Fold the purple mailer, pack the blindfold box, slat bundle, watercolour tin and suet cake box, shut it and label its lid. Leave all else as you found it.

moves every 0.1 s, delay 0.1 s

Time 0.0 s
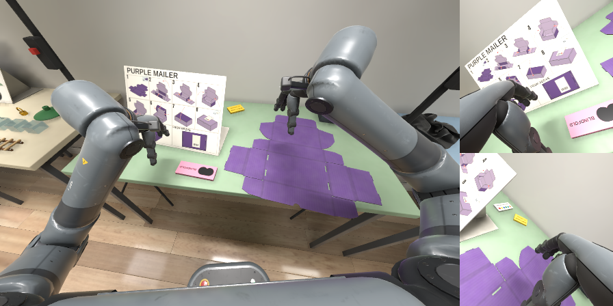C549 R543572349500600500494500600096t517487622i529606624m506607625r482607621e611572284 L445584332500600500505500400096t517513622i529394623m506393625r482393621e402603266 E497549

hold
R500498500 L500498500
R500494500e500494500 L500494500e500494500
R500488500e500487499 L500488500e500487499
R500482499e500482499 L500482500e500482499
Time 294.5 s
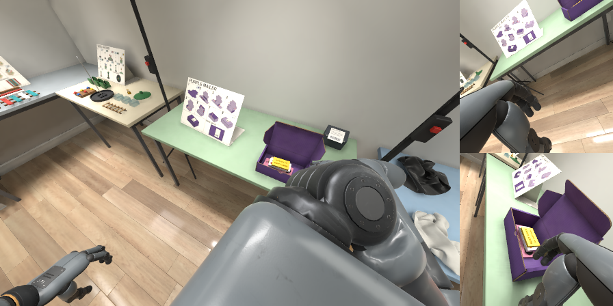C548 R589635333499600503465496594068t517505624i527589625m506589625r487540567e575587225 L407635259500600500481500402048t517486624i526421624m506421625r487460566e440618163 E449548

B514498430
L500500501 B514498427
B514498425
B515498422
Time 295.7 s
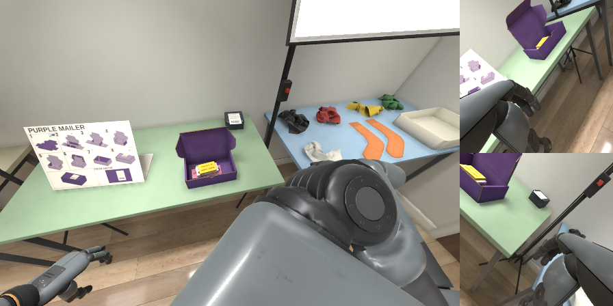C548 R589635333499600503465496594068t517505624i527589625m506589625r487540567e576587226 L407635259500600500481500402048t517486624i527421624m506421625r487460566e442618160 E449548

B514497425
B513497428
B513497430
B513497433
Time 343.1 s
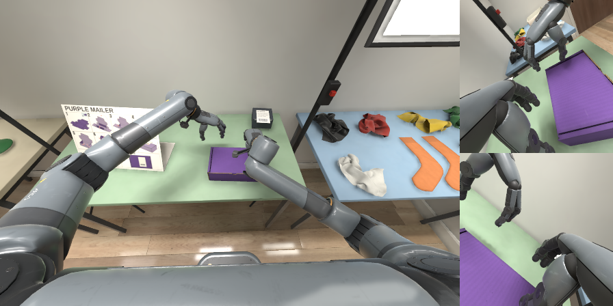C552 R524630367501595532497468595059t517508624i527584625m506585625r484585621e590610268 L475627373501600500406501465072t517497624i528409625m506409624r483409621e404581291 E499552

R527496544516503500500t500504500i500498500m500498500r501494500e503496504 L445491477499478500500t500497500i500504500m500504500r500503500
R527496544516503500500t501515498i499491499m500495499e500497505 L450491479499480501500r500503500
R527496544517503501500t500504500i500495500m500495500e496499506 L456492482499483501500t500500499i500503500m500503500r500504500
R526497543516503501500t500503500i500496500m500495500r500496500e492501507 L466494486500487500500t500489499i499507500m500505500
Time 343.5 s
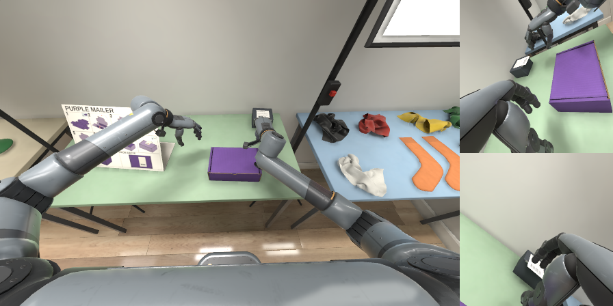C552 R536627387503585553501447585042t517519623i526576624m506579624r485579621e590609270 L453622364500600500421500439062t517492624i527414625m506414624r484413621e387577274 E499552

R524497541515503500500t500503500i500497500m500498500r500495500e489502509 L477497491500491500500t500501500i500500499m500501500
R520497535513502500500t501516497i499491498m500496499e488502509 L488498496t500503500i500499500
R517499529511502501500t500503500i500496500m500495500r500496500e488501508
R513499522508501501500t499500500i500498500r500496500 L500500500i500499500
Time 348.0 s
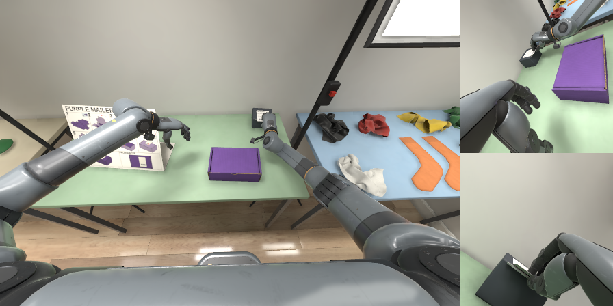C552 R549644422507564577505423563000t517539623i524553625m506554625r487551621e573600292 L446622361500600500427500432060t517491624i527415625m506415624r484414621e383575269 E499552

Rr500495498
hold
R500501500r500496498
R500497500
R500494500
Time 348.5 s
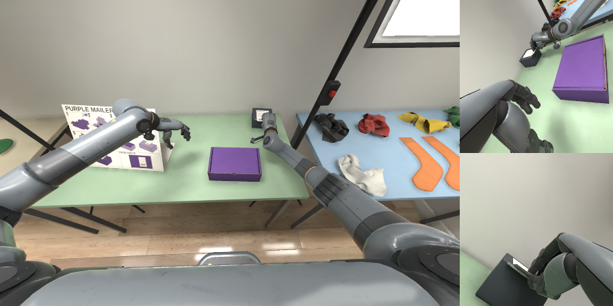C552 R549644422507564577505423563000t517539623i524553624m506554625r487551621e573600292 L446622361500600500427500432060t517491624i527415625m506415624r484414621e383575269 E499552

R500491499
R500487497
R499482496m500494497r500499500
R499479495
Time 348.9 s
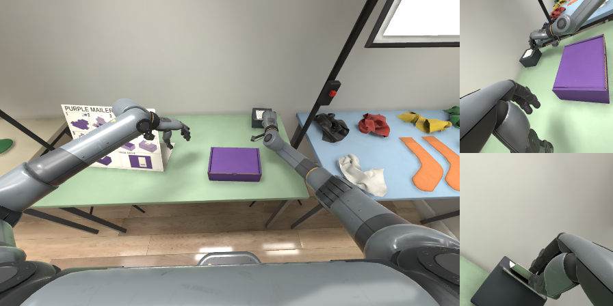C552 R549640421506564576505423564000t516541622i524552624m506553625r487548620e575601290 L446622361500600500427500432060t517491624i527415625m506415624r484414621e383575268 E499552

R499477495
R499475494
R498470492
R497468487
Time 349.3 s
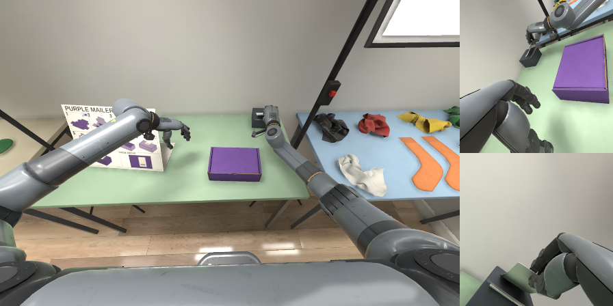C552 R549629418506565576505424564000t516541622i524552624m506553625r487548620e577606284 L446622361500600500427500432060t517491624i527415625m506415624r484414621e383575268 E499552

R495469482e509508485
R490476476
R483487468501499500500
R478496460
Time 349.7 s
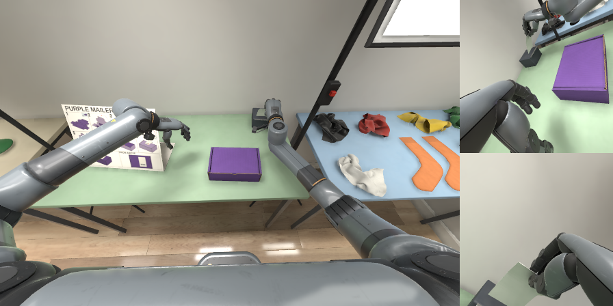C552 R546617409506564576505424564000t516541622i524552624m506553625r487548620e581610276 L446622361500600500427500432060t517491624i527415625m506415624r484414621e383575268 E499552

R474500455501499499500
R472502453501499499500e502513470
R472504452501499500500e501512470
R472504452501499500500e499511469
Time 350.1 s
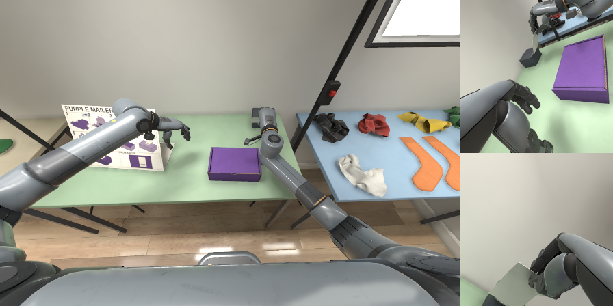C552 R536617393505564577504423564000t516541622i524552624m506553625r487548620e582615266 L446621361500600500427500432060t517491624i527415625m506415624r484414621e383575269 E499552

R471503452501499500500e497510470
R471503452501499500500
R471503452501499500500
R472503454501498500500
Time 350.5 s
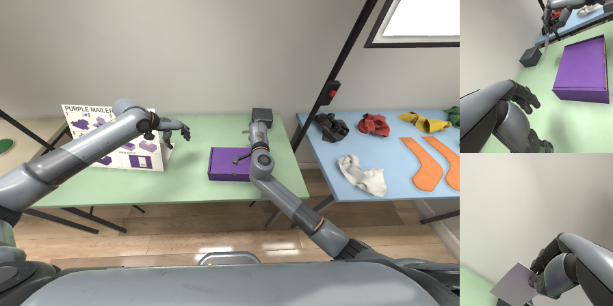C552 R523618369504563578503422563000t516541622i524552624m506553625r487548620e580620249 L446622361500600500427500432060t517491624i527415625m506415624r484414621e383575269 E499552

R475503458
R480503466501499500500
R485502475e499501489
R490501485t503514495m500493496
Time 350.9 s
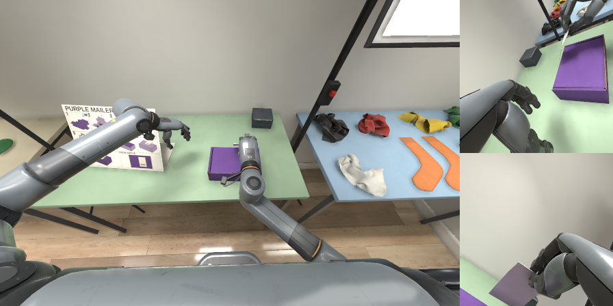C552 R514619354503562579502421562000t516541622i524552624m506553625r487548620e578622242 L446622361500600500427500432060t517491624i527415625m506415624r484414621e383575269 E499552

R496501494
hold
hold
hold
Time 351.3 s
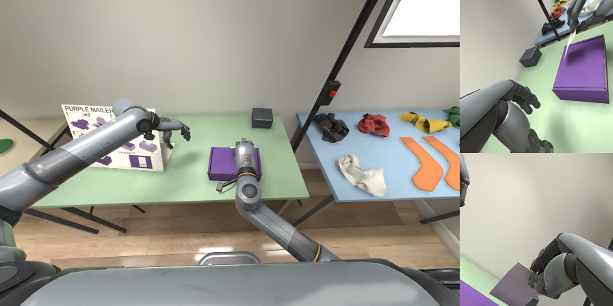C552 R511619350503562579502421562000t517541622i524552624m506553624r487548620e578622240 L446622361500600500427500432060t517491624i527415625m506415624r484414621e383575268 E499552

R500507505 L500500500
R500514508
R500516506
R500515500
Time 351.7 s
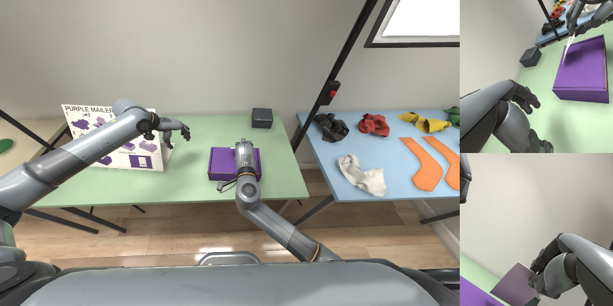C552 R511622352503562579502421562000t517541622i524552624m506553624r487548620e578622241 L446622361500600500427500432060t517491624i527415625m506415624r484414621e383575269 E499552

R500514495
R501513492
R501512492499500500500
R500512492498500500500
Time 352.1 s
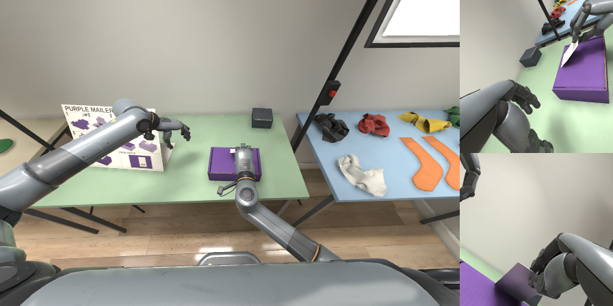C552 R511629350502562579502421562000t517541622i524552624m506553624r487548620e579621240 L446622361500600500427500432060t517491624i527415625m506415624r484414621e383575269 E499552

R499512493496500500500
R499513493493500500500
R499512494491500500500
R500512495490500500500
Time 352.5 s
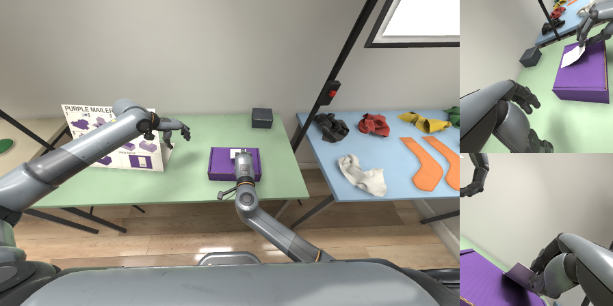C552 R511634347502566575502425566000t517541622i524552624m506553624r487548620e579622237 L446622361500600500427500432060t517491624i527415625m506415624r484414621e383575268 E499552

R501512497487501501500
R500511498485501501500
R500506499490500500500
R500503499
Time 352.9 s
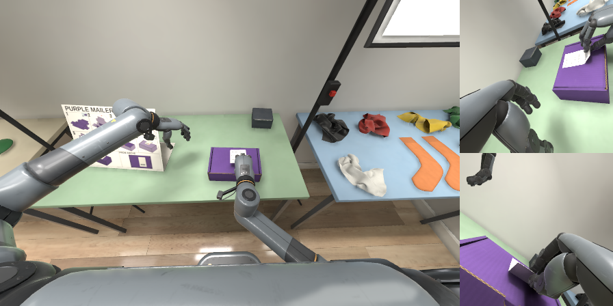C552 R511640345502580560503440580000t517541622i524552624m506553624r487549620e574623235 L446622361500600500427500432060t517491624i527415625m506415624r484414621e383575269 E499552

hold
hold
R500501503496500500500t502510496i499492496m500494497r500498499
R500501505492500500500t501503499i500497499m500498499r500499500
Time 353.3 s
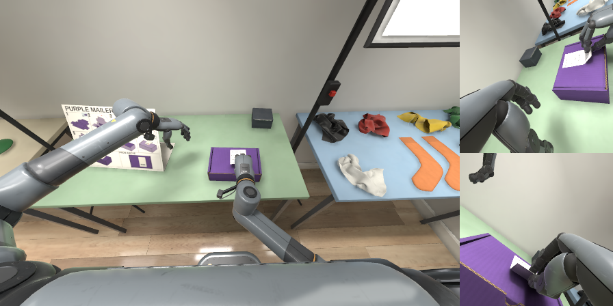C552 R511640345502581559503441581000t517541623i524552624m506553624r487549620e574623235 L446622361500600500427500432060t517491624i527415625m506415624r484414621e383575269 E499552

R501501506491501500500t500499500i500501500m500501500r500501500
R501501506491501500500
R501501507491500500500t500499500i500502500m500502500r500502500
R501501507491500500500i500501500m500501500r500500499
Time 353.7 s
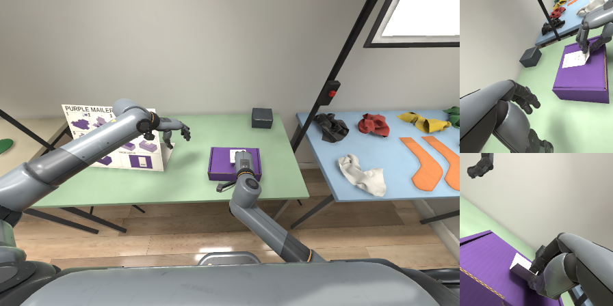C552 R511640347502587549503451587000t517540623i524553624m506554624r487550621e571624238 L446622362500600500427500432060t517491624i527415625m506415624r484414621e383575269 E499552

R501500507491501501500t500496500i500503500m500504500r500503499
R500501506491500500500t500495501i500504500m500504500r500504500
R500501506491500500500t500487501i501510500m500509500r499515501
R500501506490500500500t500489501i500505500m500503500r499508501e495500515
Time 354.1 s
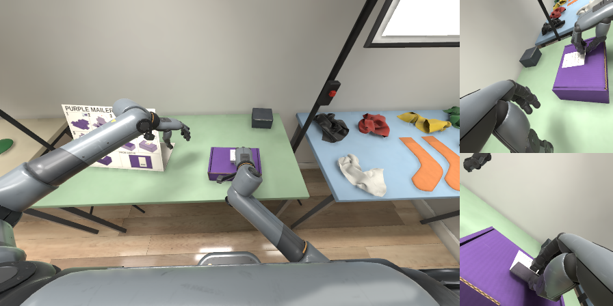C552 R511640349501593537503463593001t517539622i524556624m506557624r487553620e568624242 L446622362500600500427500432060t517491624i527415625m506415624r484414621e383575269 E499552

R501502506490501500500t500483501i501508500m500507500r499510500e496499517
R501502507490501500500t501488501i500503500m500503500r500503500e498498520
R501502507489500500500t501485500i501508500m500509500r499508500e498497521
R501501506489500501500t501491500i500504500m500504500r500504500e500496522
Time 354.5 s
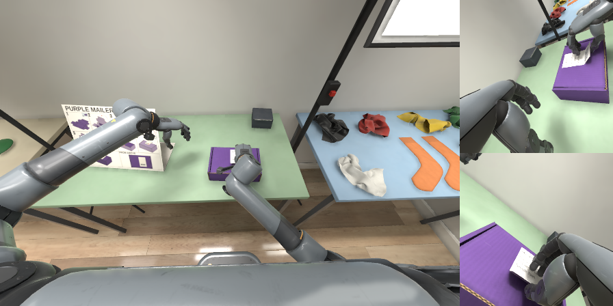C552 R511640350501597522504478597025t516523623i525565624m506564624r486565621e566624249 L446622362500600500427500432060t517491624i527415625m506415624r484414621e383575269 E499552

R500501505489500501500t501489499i501509500m500508500r499508500e499496521
R500500505490500500500t500493500i500505500e500495521
R500500505490500500500t500491499i501508500m500508500r499508500e498494520
R501500505490500500500t500494500e500493520
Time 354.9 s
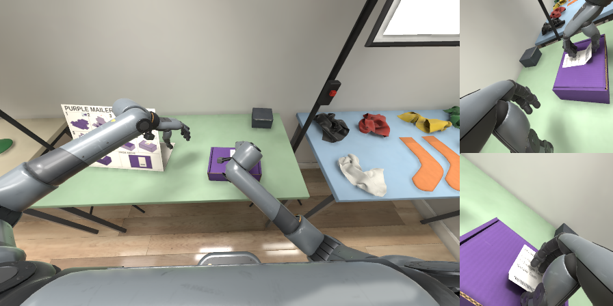C552 R511641352500600506503494600045t518511623i526573624m506572624r485573621e566622258 L446621361500600500427500432060t517491624i527415625m506415624r484414621e383575268 E499552

R501500503494500500500t500497500e501495513
Rt500501501
Rt499503501
R500499500500500500500t499505500
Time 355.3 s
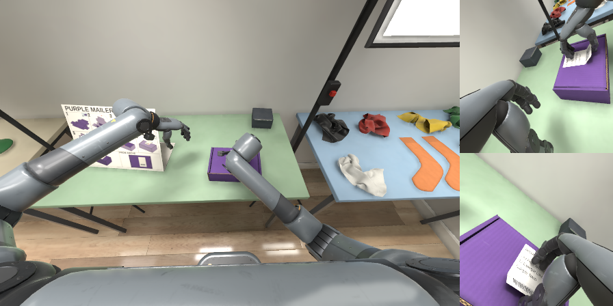C552 R511642353500600497503503600055t518506623i526577624m506578624r485578621e566620263 L446622361500600500427500432060t517491624i527415625m506415624r484414621e383575268 E499552

Rt499506500
Rt499506500
R501502501498500500500t499506500
R501504501497500500500
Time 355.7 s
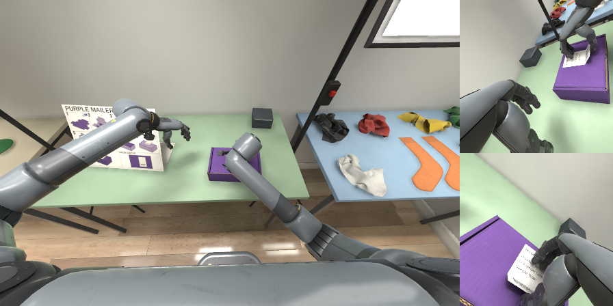C552 R511641353500600496503504600051t517510623i526578624m506578624r485578621e566620264 L446622361500600500427500432060t517491624i527415625m506415624r484414621e383575269 E499552

R500505502496500501500t499505500
R500505502495500501500
R500505502495500500500t500503501e500497507
R500506501496500500500e503496508
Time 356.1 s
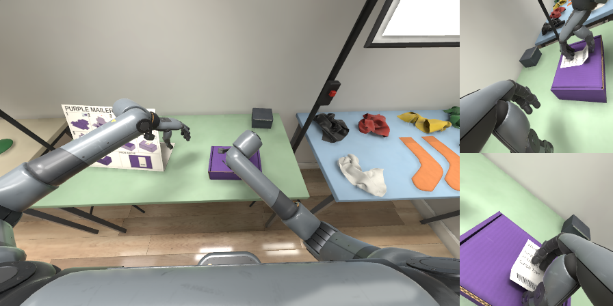C552 R511643354499599490503510599046t516514623i526577624m506578624r485578621e564619267 L446622361500600500427500432060t517491624i527415625m506415624r484414621e383575269 E499552

R500500499501500500500i500501501e499502497
hold
Rt501502500
hold
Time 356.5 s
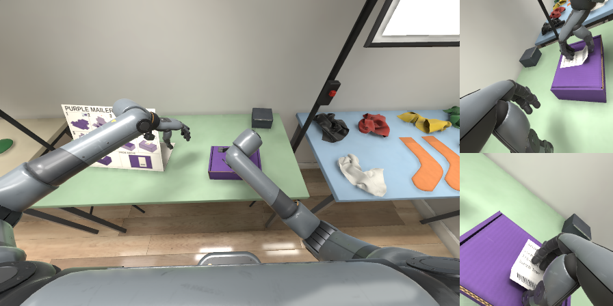C552 R511642353499599490503510599046t516515624i526578625m506577624r485578621e564620266 L446622361500600500427500432060t517491624i527415625m506415624r484414621e383575269 E499552

hold
hold
R500501499t501498500i500503500m500503501r500503500
R500501497t502497500i500504500
R500501496t502493499i501507499m500505500r500505500
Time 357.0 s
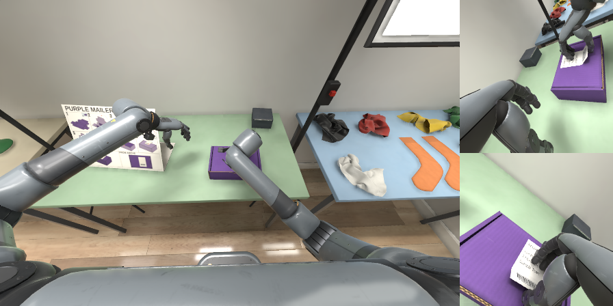C552 R511642353499600490503510599046t516516624i526578625m506579625r485579621e564620265 L446622361500600500427500432060t517491624i527415625m506415624r484414621e383575269 E499552

R500501496499500499500t501495500i500504500m500502500r500501500
R500500497t500489499i501509500m500507500r500505500
R500501497t500493499i500503500m500504500r500502500
R500501497t499493500i501506500m500507500r499506500
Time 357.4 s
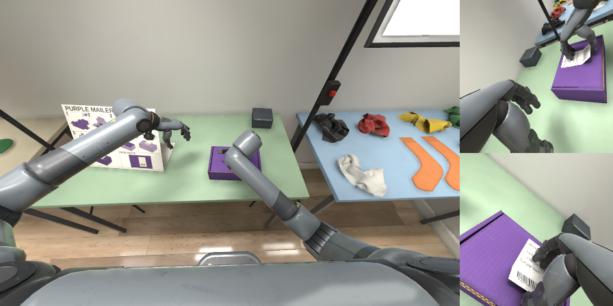C552 R512642352500599490503510599060t518508624i527585625m506584625r484583621e565620265 L446621361500600500427500432060t517491624i527415625m506415624r484414621e383575269 E499552

R500501497t499499500m500503500r500503500
R500501497t499497501i501508500m500507500r499506500
R499501497m500506500
Rt500498500i501506500m500506500
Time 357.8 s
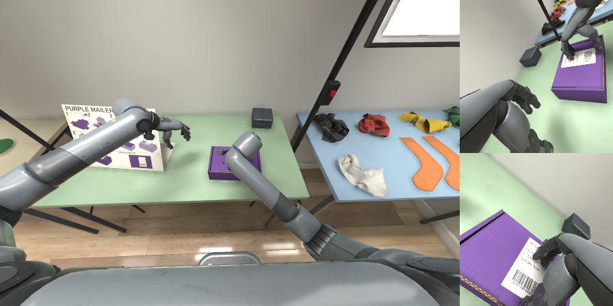C552 R511642351500599490503510599068t517504624i527589625m506588625r484588621e565620264 L446621361500600500427500432060t517491624i527415625m506415624r484414621e383575269 E499552

R500501500
hold
Ri500500499
R500500500t500503500i500499500m500499500r500498500
R500496501i500495500m500497500
R500491501i500497500m500499500r500496500
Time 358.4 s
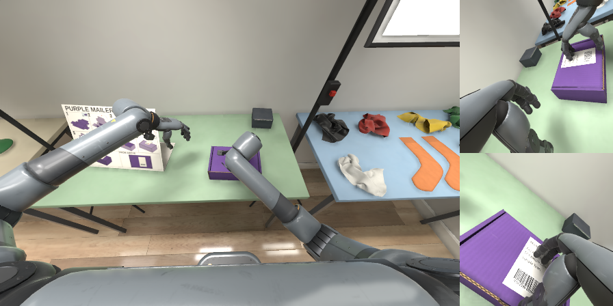C552 R511642350500599490503510599074t517503624i528594624m506592624r484590621e565620264 L446622361500600500427500432060t517491624i527415625m506415624r484414621e383575269 E499552

R500491502501500500500t500509500i500494500m500497500
R500495502503500500500t501513500i499493501m500496500r500496500
R500498502503500500500t500503500i499495500m500495500r500496500
R500500503503500500500t500502500i500495500m500495500r500495500
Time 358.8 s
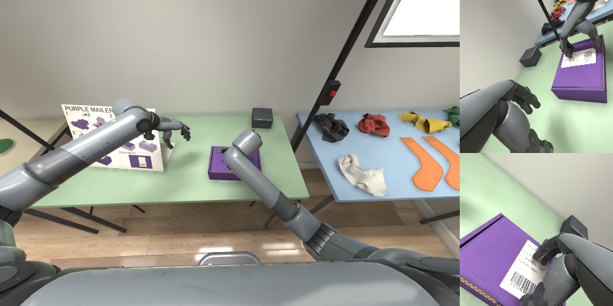C552 R511639351500600492503508600057t517513624i527586625m506588624r484586621e565620264 L446622361500600500427500432060t517491624i527415625m506415624r484414621e383575269 E499552

R501500504504500500500i500496500m500495500r500496500
R501501503504500500500t500503500i500495500m500495500r500495500
R500500503504500500500t500503500i500495500m500495500
R500500504504501500500t500504500i500495500m500495500r500495500
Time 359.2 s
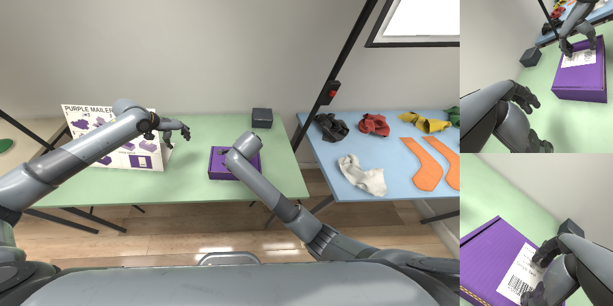C552 R511639352500600497503503600053t517513624i527582625m506583624r484581621e566620264 L446622361500600500427500432060t517491624i527415625m506415624r484414621e383575268 E499552

R500501504504501500500t500504500i500495500m500495500
R500502504504500500500i500495500m500495500r500495500
R500501504504500500500t500504500i500496500m500495500r500496500
R500501503504500500500t500504500i500495500m500495500r500495500
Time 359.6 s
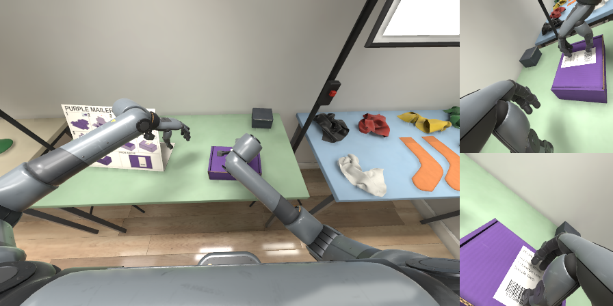C552 R511639354500600503504497600041t517518624i526575625m506576624r485575621e566620263 L446622361500600500427500432060t517491624i527415625m506415624r484414621e383575268 E499552

R500501502504500500500t500504500i500496500m500495500r500496500
R500502502503500500500t500504500i499495500m500495500r500495500
R500503502t500504500i500496500m500495500
R501505502t500504500i499495500m500495500r500495500
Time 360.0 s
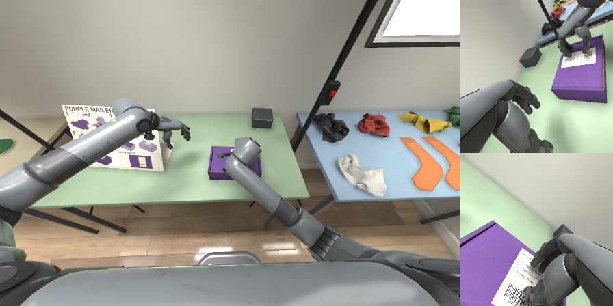C552 R511640356500600508504492600031t517522624i526570625m506570624r485570621e567620262 L446622361500600500427500432060t517491624i527415625m506415624r484414621e383575269 E499552

R500506501t500505500m500496500
R500505500t500502500i500499500m500500501
Rt500506499i500496499m500499500
R500501500t500502500i500499500
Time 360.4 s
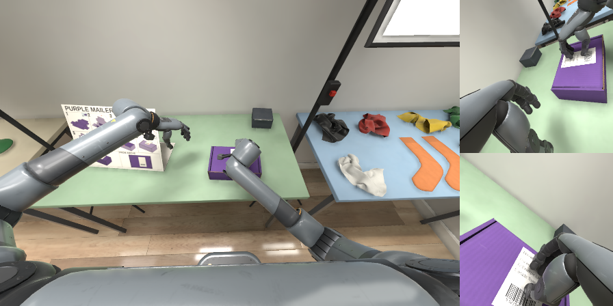C552 R511642356500600508504492600023t517526624i525566625m506566625r486566621e567621262 L446622361500600500427500432060t517491624i527415625m506415624r484414621e383575268 E499552

Rt500505499i500497499m500498499
Rt500509498i500495499m500496499
Rt500499500i500501500m500499500
R500502500
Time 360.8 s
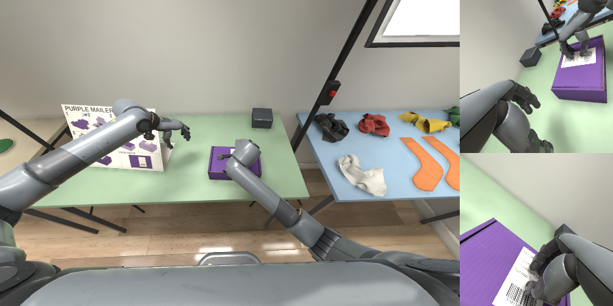C552 R511643356500600508504492600015t517532623i525563624m506564624r486566621e567621261 L446622361500600500427500432060t517491624i527415625m506415624r484414621e383575268 E499552

R500504500m500502501
R500505500
R500500500m500501500
Rt500498501
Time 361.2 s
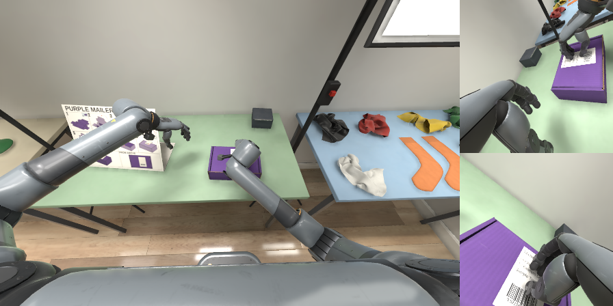C552 R511643357500600509504491600018t517530623i525565624m506565625r486566621e567621262 L446621362500600500427500432060t517491624i527415625m506415624r484414621e383575269 E499552

hold
hold
hold
hold
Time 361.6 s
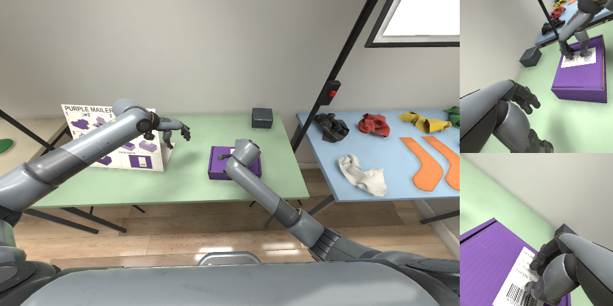C552 R511643356500600508504492600020t517529624i525565624m506565624r486566621e567621262 L446622361500600500427500432060t517491624i527415625m506415624r484414621e383575269 E499552

Rt499498500i500501500m500501500r500501500
R501502499
Rt499494500i500504500m500504500r500503500
R501503500m500503500r500503500
Rt499493500
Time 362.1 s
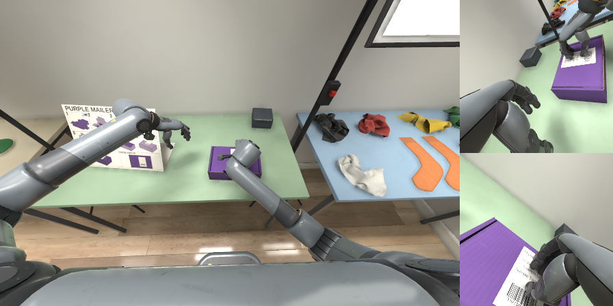C552 R511643356500600508504492600023t517528623i525567624m506568624r486567621e567621261 L446622361500600500427500432060t517491624i527415625m506415624r484414621e383575269 E499552

R500503500t499493500
Rt499490500i500503500m500503500r500503500
R500504499t499490501
Rt500488501i500504500m500505500r500504500
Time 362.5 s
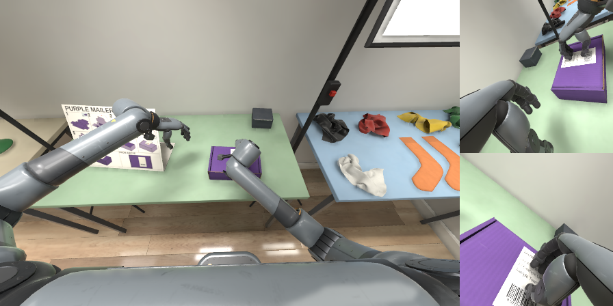C552 R511643356500600508504492600029t517524622i526570624m506570624r485570621e567621262 L446622361500600500427500432060t517491624i527415625m506415624r484414621e383575269 E499552

Rt500488501i500504500r500504500
Rt500487501
Rt500488501
Rt500487501i500503500m500503500r500503500
